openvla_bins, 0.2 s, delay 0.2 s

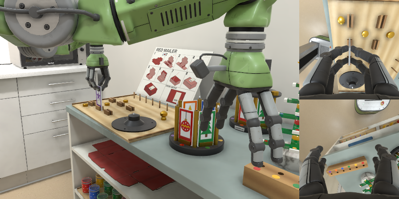R 149 66 455, -1 97 25, -34 -24 91, 126, tips 18 -74 147, 18 74 147, -18 74 147, -18 -74 147. L -227 -54 1163, -1 97 25, 81 -14 56, 0, tips 18 9 146, 18 -7 147, -18 -7 147, -18 9 146. Base. Camera 353, 1 -97 -25

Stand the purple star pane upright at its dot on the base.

128 128 128 128 128 128 255 128 128 128 128 128 128 128 128 128 128 128 128 128 109 123 128 128 128 0 128 128 128 128 128 128 128 128 128 128 128 128 128 128 128
